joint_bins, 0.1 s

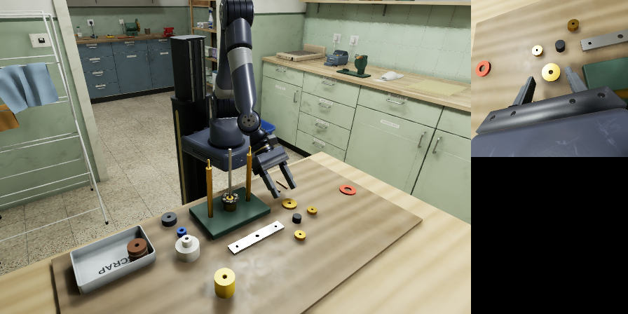R joints 33 29 115 107 19 53, 489 -198 874, 70 -9 -71, -13 -99 0, 62. Torso joints 436. Base. Camera 849 -804 1360, -59 65 -48, 73 68 1

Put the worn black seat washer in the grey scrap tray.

134 122 139 131 133 119 144 128 128 128 128
